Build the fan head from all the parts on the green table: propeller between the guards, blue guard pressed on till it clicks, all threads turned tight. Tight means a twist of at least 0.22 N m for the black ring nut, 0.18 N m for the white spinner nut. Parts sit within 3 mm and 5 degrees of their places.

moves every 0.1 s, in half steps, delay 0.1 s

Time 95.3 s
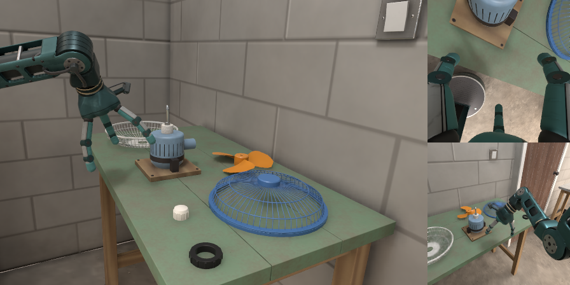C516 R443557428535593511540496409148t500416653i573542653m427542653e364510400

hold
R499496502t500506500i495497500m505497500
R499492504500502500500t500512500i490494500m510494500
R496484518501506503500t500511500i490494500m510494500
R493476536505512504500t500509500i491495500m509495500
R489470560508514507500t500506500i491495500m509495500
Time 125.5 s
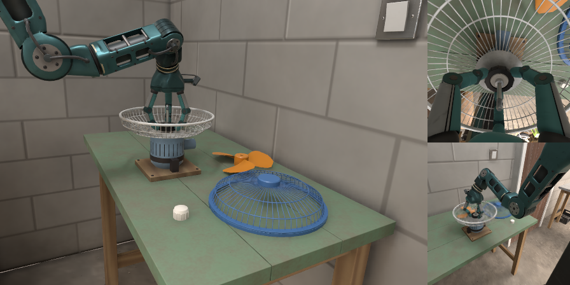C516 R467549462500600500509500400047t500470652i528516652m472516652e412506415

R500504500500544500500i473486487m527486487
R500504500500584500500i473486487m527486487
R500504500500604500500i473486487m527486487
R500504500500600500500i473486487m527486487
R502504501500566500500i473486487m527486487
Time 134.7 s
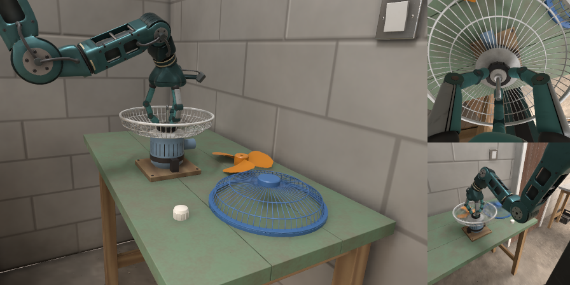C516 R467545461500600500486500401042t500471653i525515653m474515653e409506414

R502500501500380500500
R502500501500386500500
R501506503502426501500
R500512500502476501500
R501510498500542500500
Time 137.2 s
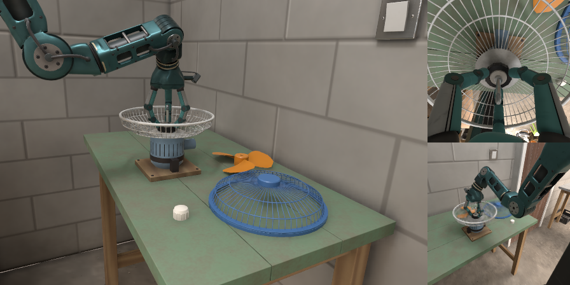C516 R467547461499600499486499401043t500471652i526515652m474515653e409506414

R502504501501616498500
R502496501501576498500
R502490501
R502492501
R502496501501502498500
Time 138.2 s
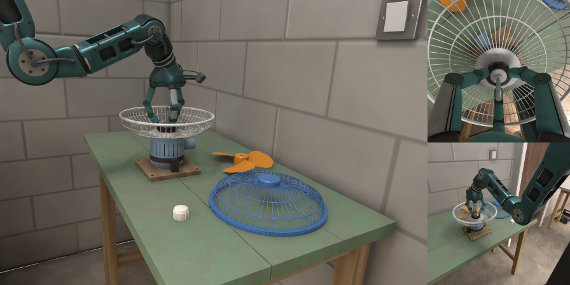C516 R467546461500600500455500411042t500471653i526515652m474515653e404508413

R502500501500378500500
R502500501500378500500
R502500501502388501500
R502506501502426501500
R500512500499478502500
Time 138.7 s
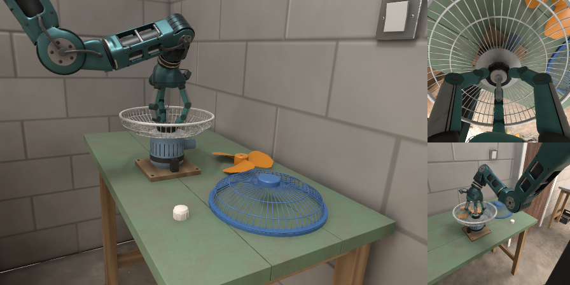C516 R467546462501600500554500416042t500471653i526515652m474515653e418502417

R501510498499542502500
R498506499500594500500
R498506499500620500500
R500506500501626498500
R500504500501626498500
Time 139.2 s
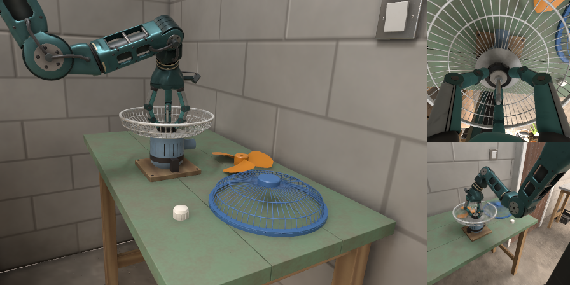C516 R467547461500600500487500401043t500471652i526515652m474515653e409507414

R500502500501616498500
R502496501501576498500
R502490501501522498500i499500501
R500492500500458500500
R500496500500408500500
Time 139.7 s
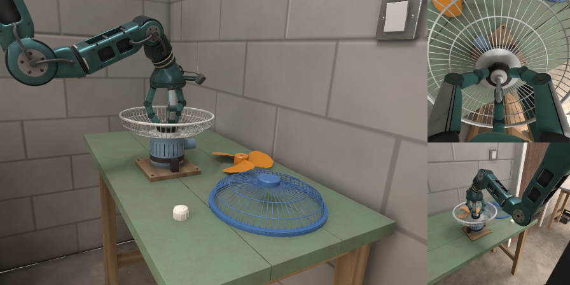C516 R467546462500600500448500415042t500471653i525515653m474515653e405508413

R502498501500384500500
R502500501500380500500
R502500501500380500500i500500499
R502500501502388501500
R502506501502426501500
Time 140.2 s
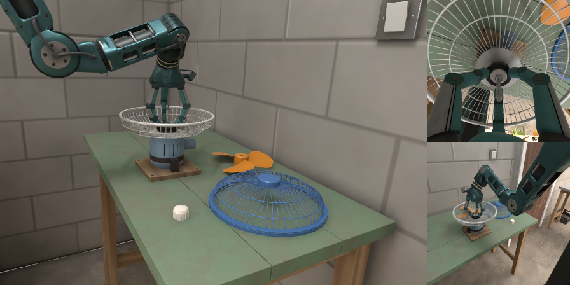C516 R467546462500600500548500412042t500471653i525514652m474515653e418502417

R500512500500476500500
R501510498500542500500
R501508498500594500500
R498506499500620500500
R499506502500626500500
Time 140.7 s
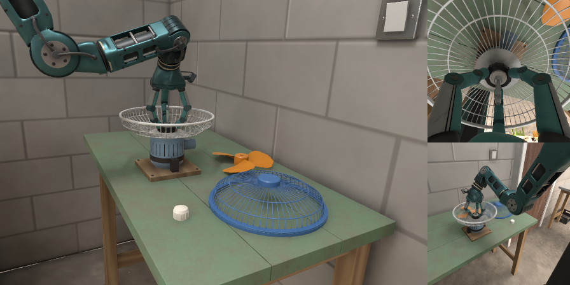C516 R467547461500600500509500400042t500471652i525515652m474515653e412505415

R499506502501626498500
R500504500501618498500
R500496500501576498500i500500501
R502490501501522498500
R502492501501458498500
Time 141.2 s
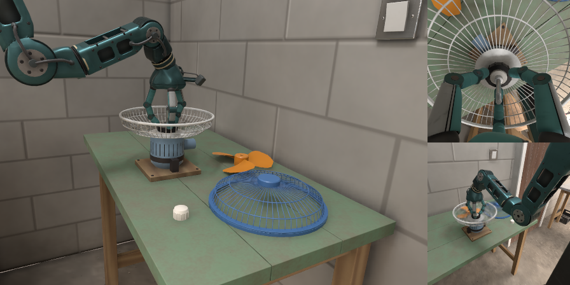C516 R467546462500600500438500421043t500471653i526515653m474515653e404508413

R501496498500410500500
R501498498500386500500
R502500501500380500500
R504500501500378500500
R504500501502386501500
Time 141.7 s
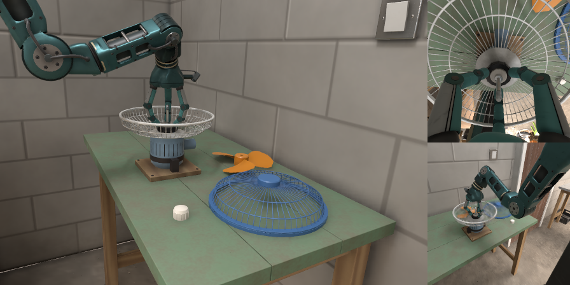C516 R467546461500600499530499405043t500471653i526515653m474515653e415504416

R501506503502426501500
R499512502500478500500
R498510499498544499500
R499508497500594500500i500500499
R498508499502618501500
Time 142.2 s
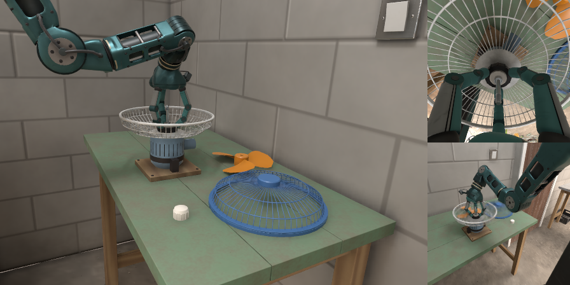C516 R468547461500600499530499405042t500471653i526515653m475514652e415504416

R498508499500624500500
R499506502500626500500
R499504502501620498500
R502498501501576496500
R503492499501530496500i499499500
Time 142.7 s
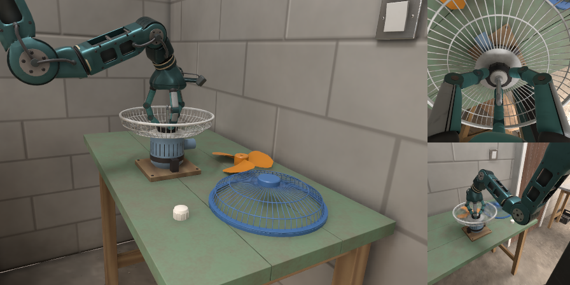C516 R467547462500600500439500421043t500471652i526515652m474515653e404508413

R503492499
R500494500
hold
hold
R500500500499452502500
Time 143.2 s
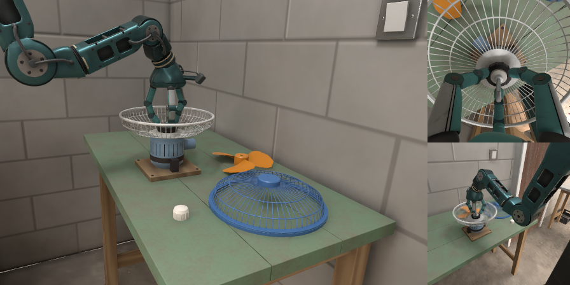C516 R467546462500600500436500423042t500471653i525515652m474515653e403508413

R500502500499404502500
R504500501500382500500
R502500501500380500500
R502498501502378501500
R502500501502388501500
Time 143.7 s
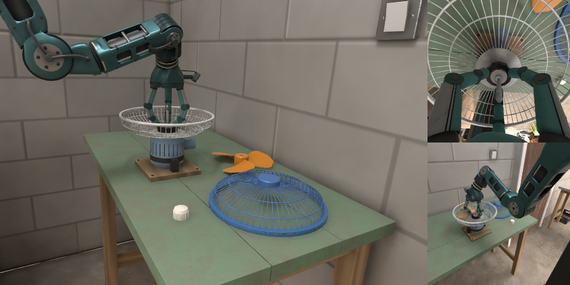C516 R467546461500600499530499405042t500471653i525515652m474515653e415504416

R502506501502428501500
R500512500500478500500
R501510498500542500500
R501508498500594500500
R498508499500620500500
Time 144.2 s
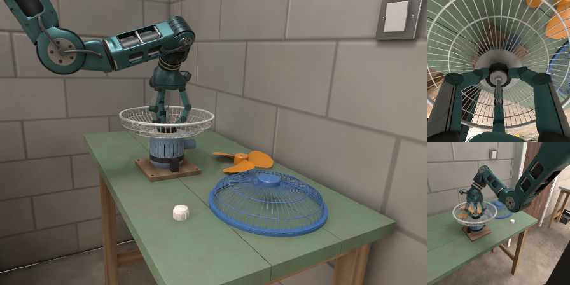C516 R468547461500600500530500405042t500471653i525515652m475514652e415504416

R497508501500624500500
R499506502500624500500
R499506502501618498500
R499498502501576498500i500500501
R499492502501524498500
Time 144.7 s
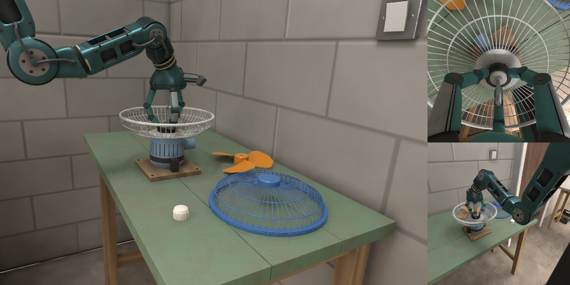C516 R467547461499600500441499419042t500470653i525515652m475514652e405508413

R502494501501460498500
R503496499500408500500
R503498499500384500500
R502498501502380501500
R502500501502378501500
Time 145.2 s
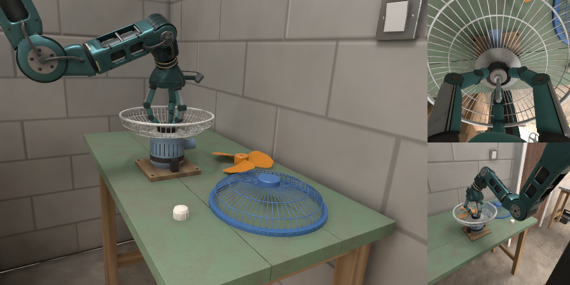C516 R467546461500600499497499400042t500471653i525515653m474515653e409507414

R502500501502386501500
R501506503502426501500
R502512501500478500500
R501510498498542499500
R499506497498594499500i500500499
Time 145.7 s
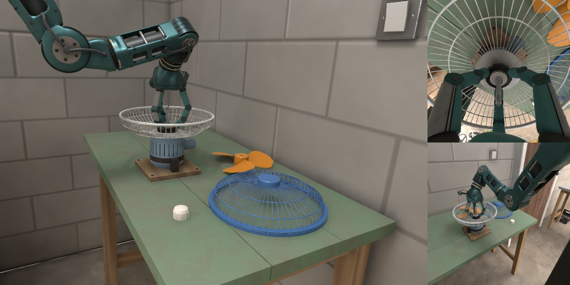C516 R468547462500600499549500413042t500471653i525515653m475515652e418502418

R498506499500620500500
R498506499501626498500
R498506499501626498500
R500504500501618498500
R499498502501576498500
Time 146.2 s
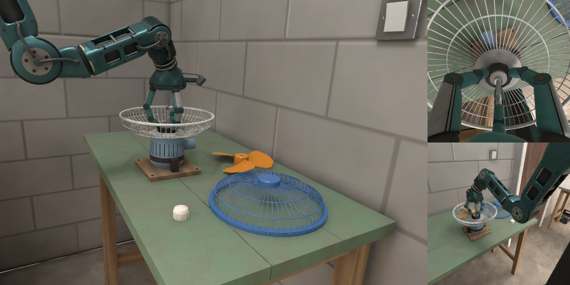C516 R467548461499600499455499411043t500470653i526515652m475515653e407507414

R500492500501524498500
R502492501500460500500i499499500
R503496499500408500500
R502498501501384498500
R502498501503380499500
